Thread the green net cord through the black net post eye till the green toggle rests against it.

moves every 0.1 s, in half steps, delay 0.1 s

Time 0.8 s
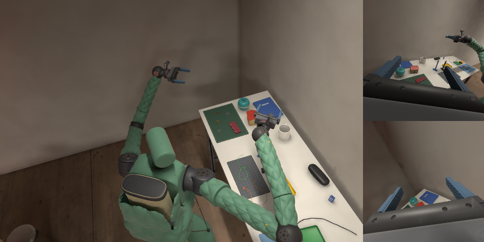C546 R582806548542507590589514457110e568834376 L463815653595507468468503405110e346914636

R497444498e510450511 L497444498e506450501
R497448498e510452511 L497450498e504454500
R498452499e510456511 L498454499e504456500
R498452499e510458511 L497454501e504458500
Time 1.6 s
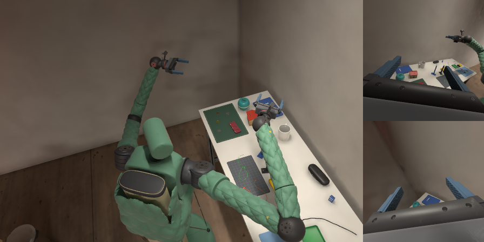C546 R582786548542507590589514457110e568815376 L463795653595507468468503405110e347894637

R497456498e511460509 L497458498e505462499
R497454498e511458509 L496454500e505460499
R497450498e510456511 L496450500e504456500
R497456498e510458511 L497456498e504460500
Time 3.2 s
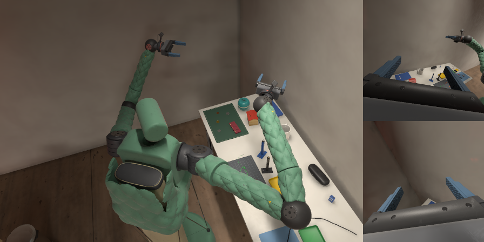C546 R583751548542507590589514457110e568780376 L463760653595507468468503405110e346859637

R495458497e512462512 L497460498e505464499
R497458498e513460510 L496458500e505462499
R497462498e513462510 L496462500e504464498
R497472498e513470510 L497472498e504474498
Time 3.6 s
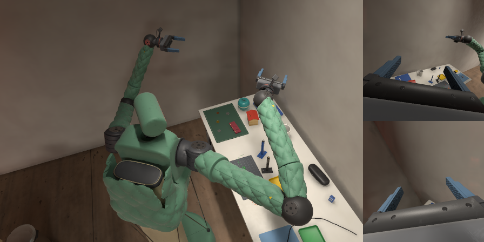C546 R583743548542507590589514457110e568771376 L463752653595507468468503405110e346851637

R495480497e513482510 L497480498e505484499
Re512494512
hold
hold
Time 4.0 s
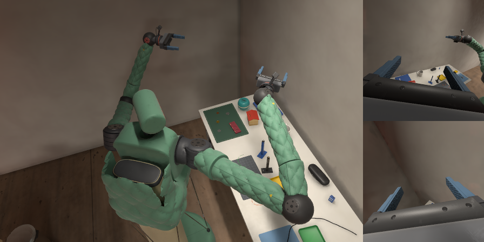C546 R582741548542507590589514457110e568767376 L463749653595507468468503405110e346847636

hold
hold
R499514490501496498496 L505514484500498504497
R505538484501490498489 L515534471498494511492
R510566476501484498500 L527560455497490517500
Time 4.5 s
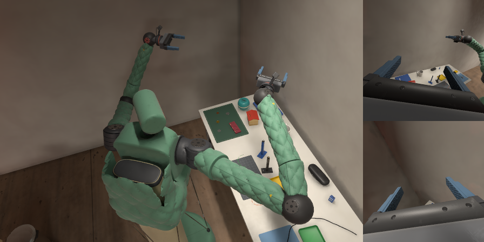C546 R583742548542507591590514458110e567767375 L464750653595508469468502405110e346847636

R514586469499480497493e461522463 L535576444497488521495
R518594466500480496500e463522464 L540584440497488524500
R519594467500480496493e465510472 L542584441496488526495
R518596469499480497500 L541586443496488526500
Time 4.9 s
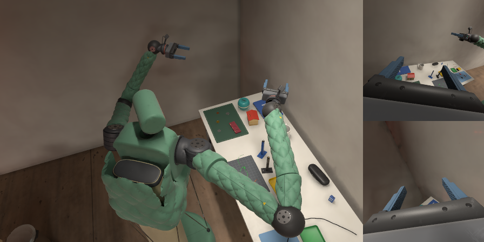C546 R586759542530505595595512470092e556771365 L472765642595521476476496403097e340849634

R516594470499478497493 L538584444497488524495
R512594468499478497500 L536582443497488524500
R509592466499480497492 L536582443496488526494
R506592462499480497500e495474504 L537584441496488526500e528504503
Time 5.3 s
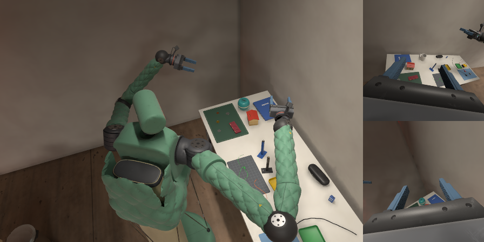C546 R591780536514504599598510485078e548769360 L481784631591537484487489401087e339849634

R503594460499478497493e503468511 L539586437496488526495
R499594458495480497500e505460515 L539586437496488526500
R496594456490482497493e507460516 L537584441496486526495
R493596454481486496500e506440522 L536584440496486526500
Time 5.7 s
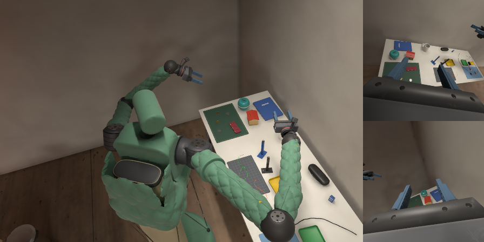C546 R592800528500505600600508500063e546764360 L490802618584553490498485401076e345849635

R487598451474490496492e505422531 L536584440496488526495
R484596449470494496500 L533582440496488526500
R481598447467494497492 L534584439496488526495
R475596444467492497500 L538584436496488526500
